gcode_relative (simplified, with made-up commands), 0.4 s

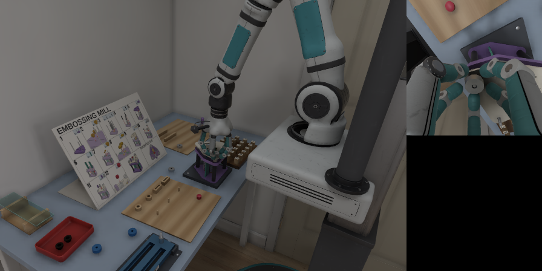R 374 -4 143, 0 0 -100, 23 -97 0, 35, tips 0 -25 146, 24 -7 147, 15 21 146, -15 20 146, -24 -7 146. Base. Camera -65 792 686, 47 -75 -46, -83 -55 5

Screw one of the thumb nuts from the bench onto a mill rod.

G91 G1 X0.3 Y-0.9 Z0.1 A0.0 B-0.2 C45.6 S34.5
